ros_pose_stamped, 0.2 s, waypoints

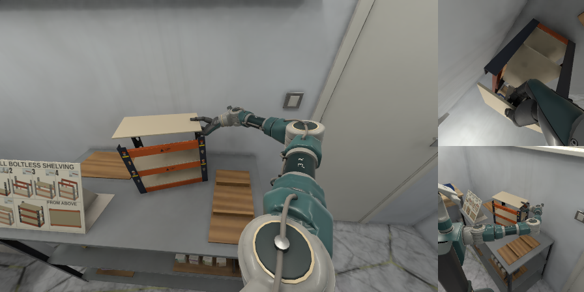R 548 -559 336, 79 51 34, 31 14 -94, 1, tips 14 40 124, 21 56 124, 3 56 124, -13 54 120, -27 57 109. Base. Head -58 36. Camera 98 -81 663, 42 -68 -60, -85 -53 0
pose: {position: {x: 0.5485, y: -0.5589, z: 0.3359}, orientation: {x: -0.512, y: 0.262, z: -0.408, w: 0.709}}
gripper: {position: 0.0011}
thumb: {thumb_x: 0.0145, thumb_y: 0.0396, thumb_z: 0.1235}
index: {index_x: 0.0207, index_y: 0.0558, index_z: 0.1243}
middle: {middle_x: 0.0034, middle_y: 0.0555, middle_z: 0.1244}
ring: {ring_x: -0.0129, ring_y: 0.0538, ring_z: 0.1204}
little: {little_x: -0.0274, little_y: 0.0566, little_z: 0.1089}
base: {forward: 0.0000, left: 0.0000, turn_left: 0.000}
head: {pan: -1.015, tilt: 0.635}

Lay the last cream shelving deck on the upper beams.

pose: {position: {x: 0.5508, y: -0.5562, z: 0.3200}, orientation: {x: -0.496, y: 0.279, z: -0.391, w: 0.723}}
gripper: {position: 0.0000}
thumb: {thumb_x: 0.0149, thumb_y: 0.0715, thumb_z: 0.1066}
index: {index_x: 0.0199, index_y: 0.0440, index_z: 0.1197}
middle: {middle_x: 0.0049, middle_y: 0.0461, middle_z: 0.1202}
ring: {ring_x: -0.0125, ring_y: 0.0510, ring_z: 0.1193}
little: {little_x: -0.0273, little_y: 0.0565, little_z: 0.1089}
base: {forward: 0.0000, left: 0.0001, turn_left: 0.000}
head: {pan: -1.016, tilt: 0.635}
